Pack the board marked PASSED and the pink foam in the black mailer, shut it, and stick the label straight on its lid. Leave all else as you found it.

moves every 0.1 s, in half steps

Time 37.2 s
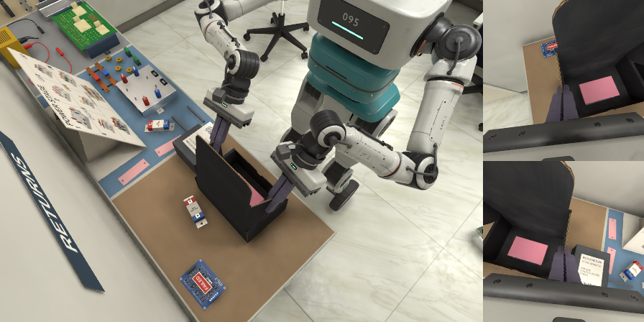C560 R471685362461583461427498568002e471645459 L508685321457584466440502580002e600671339

R521514493483536507500e515512474 L496514522494466517500
R518518500479522516500e506524496 L503520517486480524500
R517526506475510524500 L509526513478490527500
R514528509475502528500 L511530510475498528500
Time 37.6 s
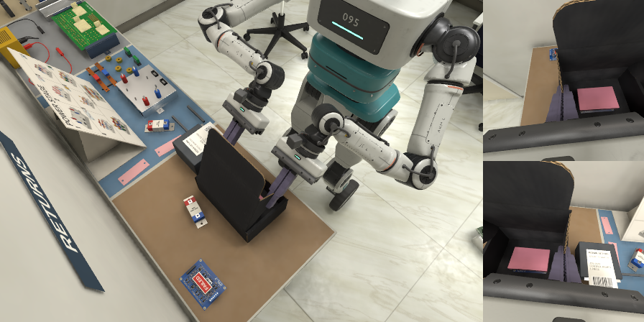C560 R475690363444569454438502578002e473650456 L509690325447569450430498571002e605680343

R509530509477498529500 L512530508474502527500
R506526510481496526500 L510528507475502524500
R505520509488494521500 L505522504481502517500
R501514507492492516500 L503514504488502512524
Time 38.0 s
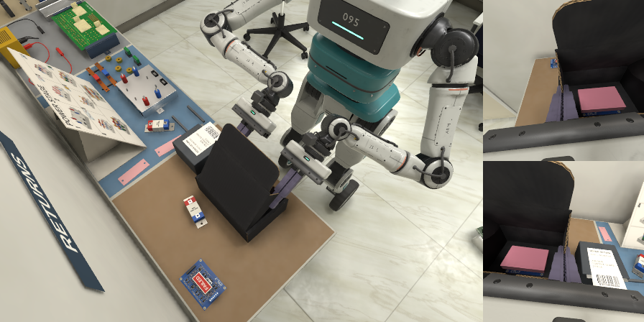C560 R476695365435551443434500576002e473657461 L510695326436550442431498573002e620688347

L502508501493500505500
R500502500499498502500
hold
hold
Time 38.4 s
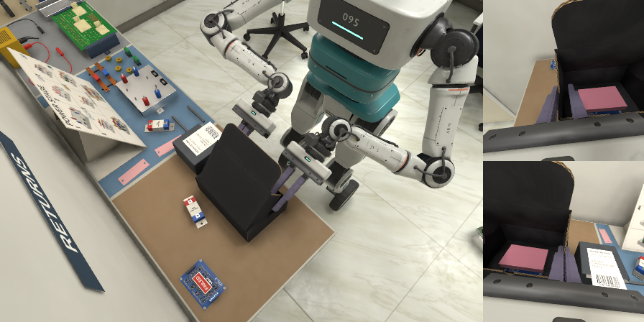C560 R476696365435549442433500574002e473658462 L510696326436549441431498573026e622689348

hold
R500500500
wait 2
L526492524e519496498
L553480546501504498500
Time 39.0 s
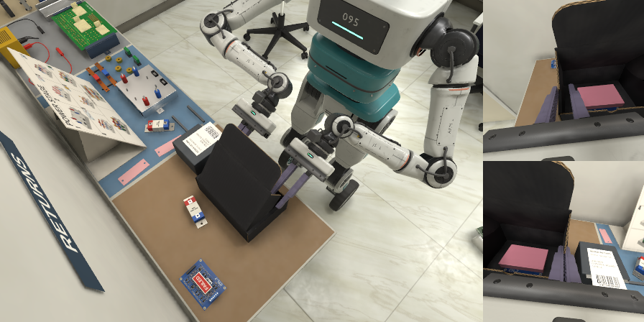C560 R476696365435549442433500574002e473658462 L514694330435549441432498573026e623688348

L556464545503518493500
L543450530504532487539
L529440514503536484500
L517436502502536486500
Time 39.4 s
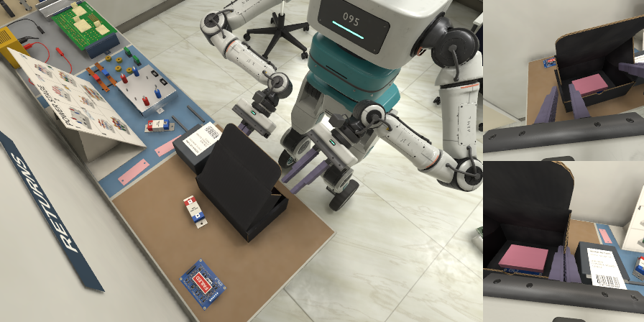C560 R476695365435549442433500574002e473658462 L522685335430555455447501585027e633680341

L509432495502534486500
L502428492501534485500
L494422490500540482500
L485416490499544479500
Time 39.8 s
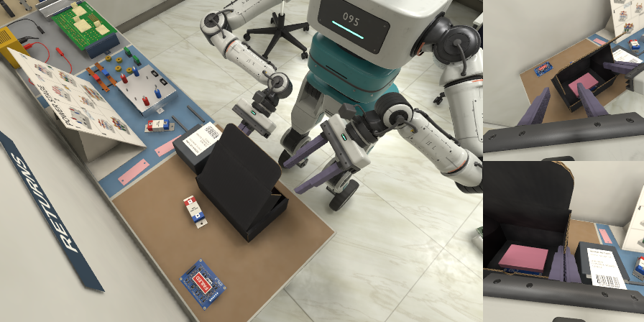C560 R476695365435549442433499574002e473658462 L523666333428565478477507597065e633665332

L474414494496548480500
L461418499494552480500
L447430503493554479500
L436442509490554480500
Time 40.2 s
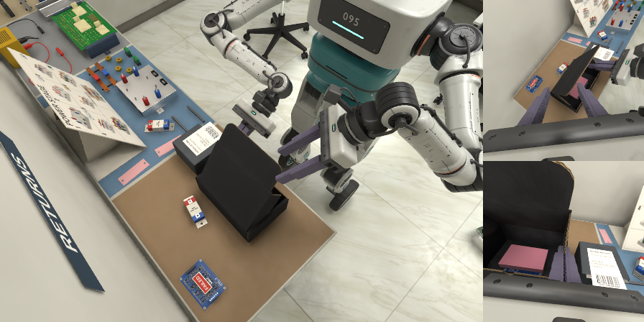C560 R476695365435549442433499574002e473658462 L513649333436576503518512598065e615650327

L422460514487552481500
L412478517486550482500
L405500523485548486500
L406522528484546488500
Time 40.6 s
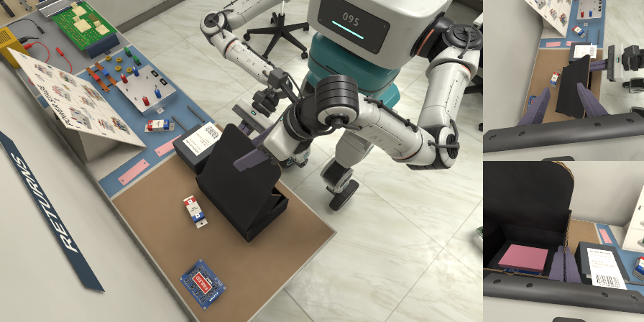C560 R476696365435549442433499574002e473658462 L493646338451585518556516581065e589635332

L427550532483544490500
L454570536486538493500
L492558534490522497500
L523536531
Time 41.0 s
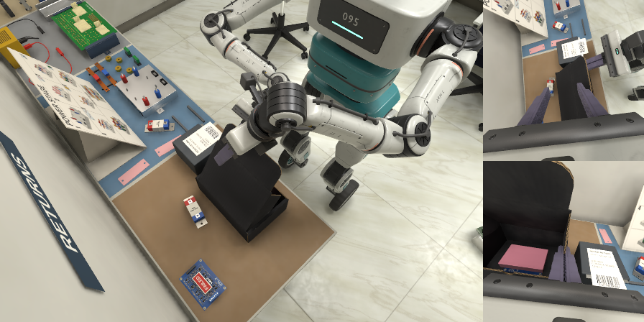C560 R476696365435549442433499574002e473658462 L486657345460589521574518565065e578634339

L534532525
L529540523
L519550516
L509554509
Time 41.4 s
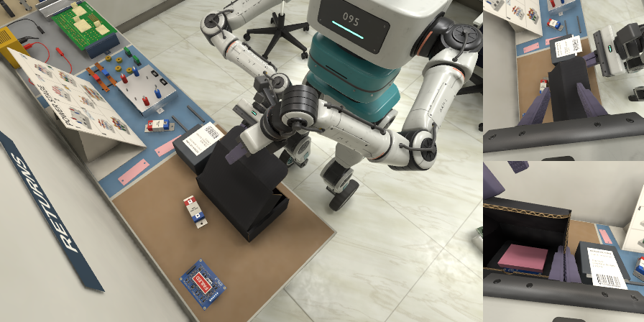C560 R477696365435548441433499574002e473658462 L492665350458589520573520565065e584643336

L502552501
L496546494
L490538489
L486534487
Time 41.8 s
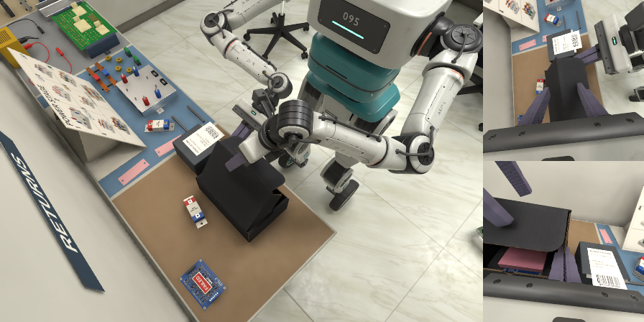C560 R476696365435549441433500574002e473658462 L491673349459589521574519565065e585647336

L486534487
L490536489500500500469
L493526492
L496512494497498501500
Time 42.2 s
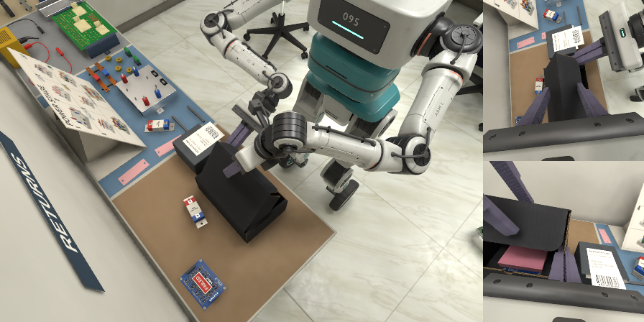C560 R476696365435549442434499575002e473658462 L489678348460589521574518565065e584649337

L497504496
hold
hold
R500500500500498500516
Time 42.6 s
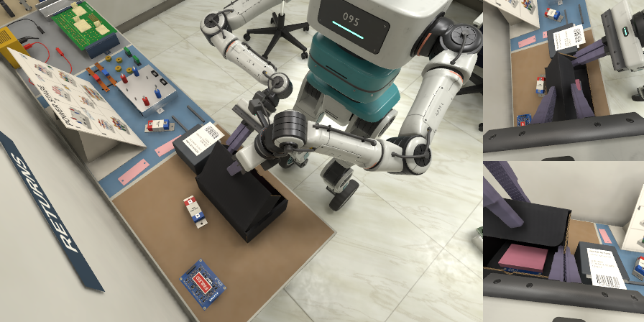C560 R476696365435549442433499575002e473658462 L489678347459589520574520565036e585649337

hold
hold
R503500499498500499500
hold
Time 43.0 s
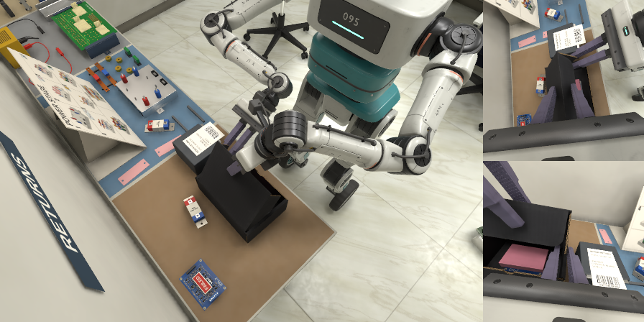C560 R477695365435549442433499574018e473658462 L489678347459589520574520565036e585649337

hold
hold
hold
R497500501
R497502501
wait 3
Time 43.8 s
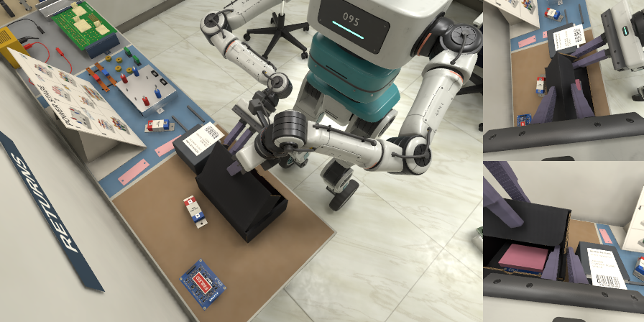C560 R476696365435549442433500574018e473658462 L489678347459589520574520565036e585650337

R514498513
R529496527
R536496535e500502500 L501504503500500500500
R536494540501500503500e497498501 L503508504498500504500
